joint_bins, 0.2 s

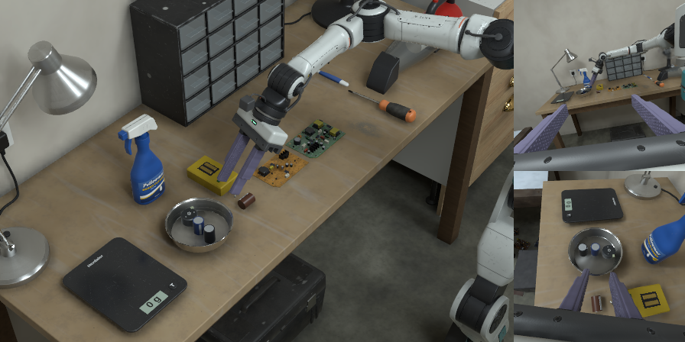R joints 45 81 -45 86 -109 57 23, 547 -592 97, 55 -15 -82, -29 -96 -2, 40. L joints 26 41 -10 106 -59 75 -59, 436 108 250, 4 -99 -13, -100 -3 -6, 128. Torso joints 322. Camera 1548 348 1381, -56 -48 -67, -64 77 -1

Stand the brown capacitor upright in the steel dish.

102 166 116 154 154 70 116 80 128 128 128 128 128 128 128 255 128
